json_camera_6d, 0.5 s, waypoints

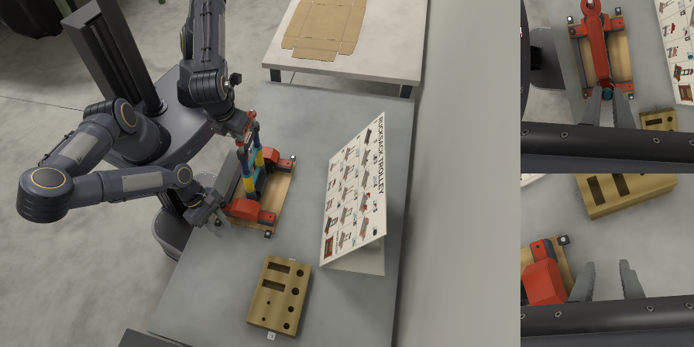R -114 162 1071, 49 70 52, -53 71 -46, 31. L -62 -106 1003, 24 39 89, 84 38 -39, 14. Base. Camera 1095, -10 -59 -80
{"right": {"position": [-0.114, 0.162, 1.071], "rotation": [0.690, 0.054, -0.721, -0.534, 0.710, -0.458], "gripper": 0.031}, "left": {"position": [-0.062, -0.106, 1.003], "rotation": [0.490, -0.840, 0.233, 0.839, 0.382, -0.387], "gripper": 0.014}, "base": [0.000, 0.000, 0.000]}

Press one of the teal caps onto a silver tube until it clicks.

{"right": {"position": [-0.114, 0.162, 1.071], "rotation": [0.691, 0.054, -0.721, -0.534, 0.710, -0.459], "gripper": 0.031}, "left": {"position": [-0.061, -0.095, 1.018], "rotation": [0.490, -0.840, 0.233, 0.839, 0.383, -0.387], "gripper": 0.000}, "base": [0.000, 0.000, 0.000]}
